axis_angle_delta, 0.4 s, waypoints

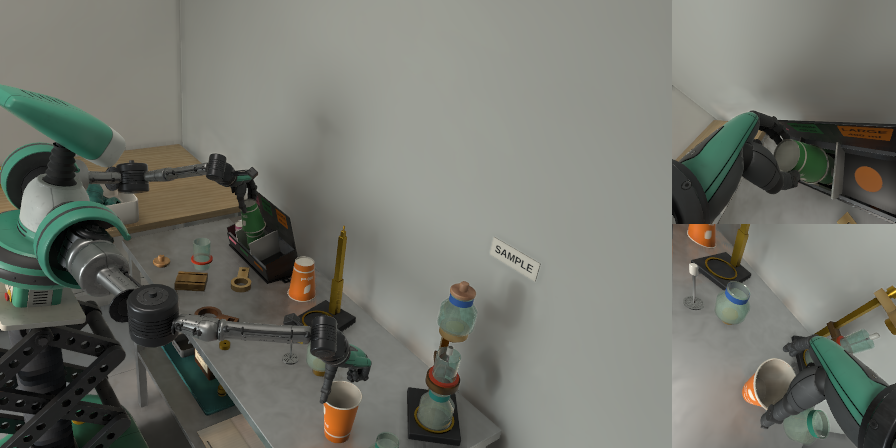R 467 -677 880, -1 0 -100, 96 27 -1, 96, tips 15 -12 123, 24 105 125, 7 106 126, -10 40 66, -21 39 60. L 637 82 956, 26 1 -97, -74 -64 -20, 47, tips 15 -13 124, 24 -75 125, 7 -75 125, -10 -41 63, -21 -40 56. Base. Camera -205 -1459 1795, 55 70 -45, 81 -57 10

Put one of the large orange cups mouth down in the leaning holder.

right position: 0.0 -0.6 -3.0; rotation: -0.20 -0.98 0.08 0.4; gripper: 9.5; thumb: 0.0 0.3 0.1; index: 0.0 -0.2 0.0; middle: 0.0 -0.2 0.0; ring: 0.0 0.0 0.0; little: 0.0 0.0 0.1
left position: 1.6 -0.1 -5.6; rotation: 0.92 -0.36 0.16 1.0; gripper: 3.3; thumb: 0.0 -0.3 0.0; index: 0.0 0.1 0.0; middle: 0.0 0.2 0.0; ring: 0.0 0.0 0.0; little: 0.0 0.0 0.0
base: 0.0 0.0 0.0
